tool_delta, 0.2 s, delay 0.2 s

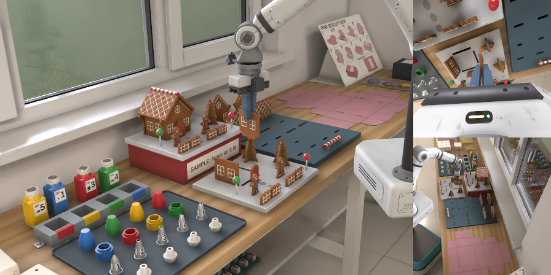R 104 464 1353, 0 100 1, 80 0 60, 6. Base. Camera 639, -1 36 93, 100 4 0

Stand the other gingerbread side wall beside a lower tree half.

R479474561501500473501 B500500500
